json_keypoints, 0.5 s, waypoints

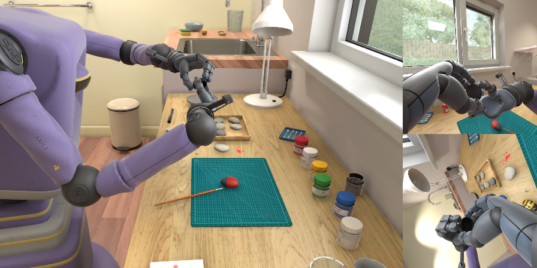R 562 -152 221, -7 81 58, 45 54 -71, 31, tips 16 15 105, 26 62 106, 7 62 106. L 559 -137 234, 8 -83 -56, -78 29 -55, 37, tips 17 -11 106, 26 -63 107, 7 -63 107. Camera 364 -975 471, 21 88 -42, 97 -23 1
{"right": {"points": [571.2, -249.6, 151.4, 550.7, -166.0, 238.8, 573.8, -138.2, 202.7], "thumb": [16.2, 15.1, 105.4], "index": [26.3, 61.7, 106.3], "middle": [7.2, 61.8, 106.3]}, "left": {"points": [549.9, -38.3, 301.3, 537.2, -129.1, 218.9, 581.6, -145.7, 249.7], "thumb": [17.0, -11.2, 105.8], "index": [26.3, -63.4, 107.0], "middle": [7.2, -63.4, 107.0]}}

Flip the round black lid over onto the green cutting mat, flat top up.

{"right": {"points": [571.1, -249.2, 151.6, 554.1, -161.4, 233.6, 570.4, -141.9, 208.2], "thumb": [17.2, 25.1, 103.4], "index": [26.3, 54.7, 104.4], "middle": [7.2, 58.3, 105.5]}, "left": {"points": [550.4, -39.3, 300.2, 535.5, -129.3, 216.2, 584.4, -147.5, 250.2], "thumb": [16.9, -10.9, 105.9], "index": [26.3, -68.8, 107.0], "middle": [7.2, -68.8, 107.0]}}
